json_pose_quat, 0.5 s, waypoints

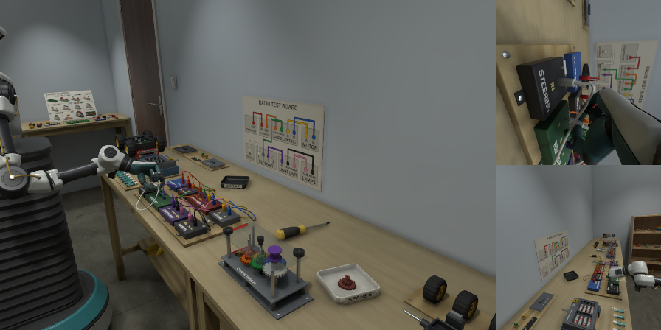R 471 -494 58, 25 -69 -68, 96 29 6, 1, tips 18 36 105, 19 57 108, 7 46 62, -10 44 56, -22 42 51. Base. Camera 82 -1684 533, 53 79 -31, 82 -57 -3
{"arm": {"position": [0.471, -0.494, 0.058], "rotation": [0.339, 0.556, 0.728, -0.215], "gripper": 0.001, "thumb": [0.018, 0.036, 0.105], "index": [0.019, 0.057, 0.108], "middle": [0.007, 0.046, 0.062], "ring": [-0.010, 0.044, 0.056], "little": [-0.022, 0.042, 0.051]}, "base": [0.000, 0.000, 0.000]}

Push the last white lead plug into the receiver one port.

{"arm": {"position": [0.470, -0.485, 0.058], "rotation": [0.382, 0.541, 0.708, -0.244], "gripper": 0.000, "thumb": [0.020, 0.058, 0.091], "index": [0.023, 0.035, 0.091], "ring": [-0.011, 0.044, 0.056]}}
